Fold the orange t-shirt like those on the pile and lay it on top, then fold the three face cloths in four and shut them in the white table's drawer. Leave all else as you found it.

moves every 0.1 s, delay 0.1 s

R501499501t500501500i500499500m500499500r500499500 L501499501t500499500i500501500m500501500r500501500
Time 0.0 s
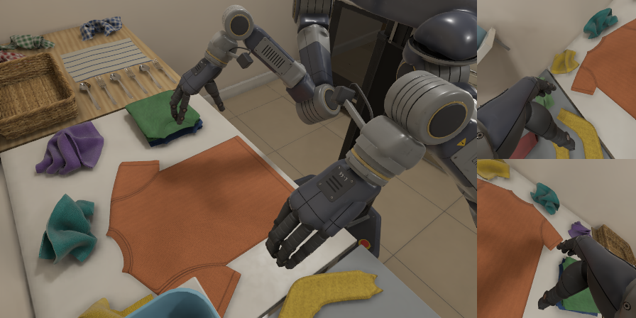C545 R477619415500600500409500459096t515488623i521606624m504606625r487607622l472604602e555620424 L527602316500600500591500541096t515512623i521394624m504394625r487393622l472396602e610602321

R502500500500499500500t500509501i500491501m500491500r500491500l500493504 L499500501500501500500t500491501i500509501m500509500r500509500l500507504
R505501498500496500500t500511501i500487501m500488500r500488500l500491505 L497502501500503500500t500489501i500513501m500512500r500512500l500509505
R508503496500494500500t500515501i500486501m500488500r500488500l501491504 L496505501500504500500t500485501i500514501m500512500r500512500l500509504
R510503495500493500500t500513500i500488500m500488500r500488500l501490504 L495505500500505500500t500487500i500512500m500512500r500512500l501510504
R511503494499493500500t500513500i500488500m500488500r500488500l500492503 L494505500500506500500t500487500i500512500m500512500r500512500l501508503
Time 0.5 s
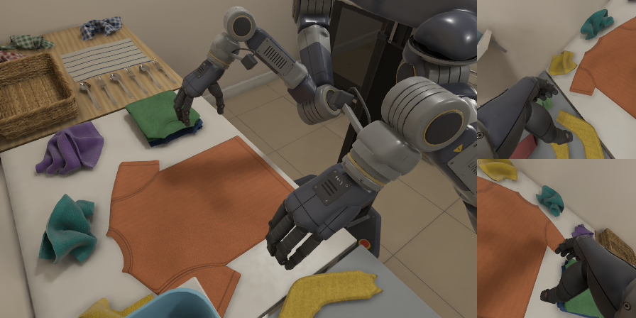C545 R479620413500600501411500454079t515499624i521593625m504595625r488595622l472596607e556621425 L526603316500600500593500538080t515501624i521407625m504405625r488404622l472404607e609603321

R511504493499492500500t500513500i500489500m500488500r500488500l500487502 L494506500500506500500t500487500i500511500m500512500r500512500l500513502
R512505492500491500500t500513500i500488500m500488500r500488500l500487501 L493508499499506500500t500487500i500512500m500512500r500512500l500513501
R513505492500490500500t500510500i500494500m500488500r500489500l500490500 L492508499499507501500t500490500i500506500m500512500r500512500
R515505491500489500500t501510499i500494499m500497499r500494500l500495499 L492508499500508501500t500490499i500506499m500503499r500507500l500505499
R516505490500489500500t500499500i500497500m500497500r500497500l500499499 L492509499500508500500t499500500i500503500m500503500l500501499
